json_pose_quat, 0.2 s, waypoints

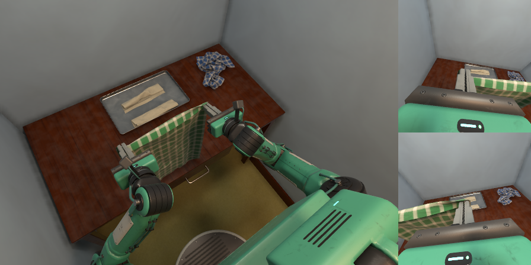R 554 -156 1293, 94 -2 -34, -2 -100 0, 2. L 552 157 1324, 94 -2 -34, -2 -100 1, 2. Base. Camera 204 204 1996, 35 -35 -87, -58 -81 9
{"right": {"position": [0.554, -0.156, 1.293], "rotation": [0.004, 0.819, -0.008, 0.573], "gripper": 0.002}, "left": {"position": [0.552, 0.157, 1.324], "rotation": [0.009, 0.819, -0.007, 0.573], "gripper": 0.002}, "base": [0.000, 0.000, 0.000]}

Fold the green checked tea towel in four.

{"right": {"gripper": 0.003}, "left": {"gripper": 0.003}}
